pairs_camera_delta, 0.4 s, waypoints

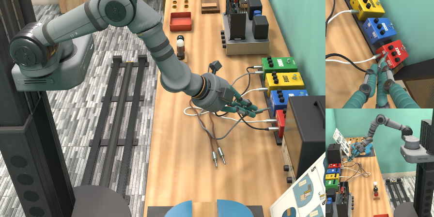R 265 7 1287, 78 30 54, 53 -78 -33, 9. Base. Camera 884, -6 -80 -59

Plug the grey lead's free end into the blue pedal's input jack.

position x=+5 y=-56 z=+81 rotation rx=+1.2 ry=+9.7 rz=+7.2 grip=-9 | base forward=+0 left=+0 turn_left=+0.0
